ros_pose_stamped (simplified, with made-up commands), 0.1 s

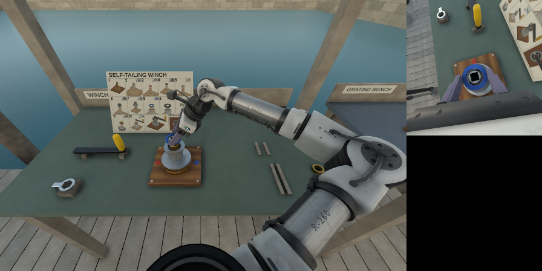R 692 53 171, 9 57 -82, 99 -15 0, 56. Base. Camera 253 -8 571, 73 -7 -68, -10 -99 0
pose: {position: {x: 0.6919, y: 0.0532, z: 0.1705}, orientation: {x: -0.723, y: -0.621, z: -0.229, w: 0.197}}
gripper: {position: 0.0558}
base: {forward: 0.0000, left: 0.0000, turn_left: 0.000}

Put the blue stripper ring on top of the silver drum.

pose: {position: {x: 0.6919, y: 0.0532, z: 0.1597}, orientation: {x: -0.724, y: -0.620, z: -0.229, w: 0.197}}
gripper: {position: 0.0458}
